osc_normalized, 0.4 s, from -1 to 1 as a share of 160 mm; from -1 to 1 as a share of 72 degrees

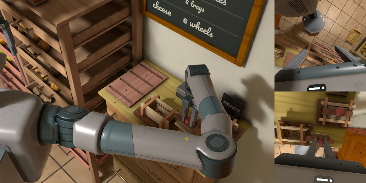R 323 -619 126, -1 -1 -100, -64 -77 1, 29. L 342 118 408, 0 0 -100, 0 100 0, 128. Base. Camera -457 -509 1128, 67 9 -74, 13 -99 0

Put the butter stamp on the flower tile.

[0.346, 0.442, 0.108, -0.002, -0.006, 0.021, 1.00, 0.000, 0.000, 0.000, 0.000, 0.000, 0.000, -1.00, 0.000, 0.000, 0.000]
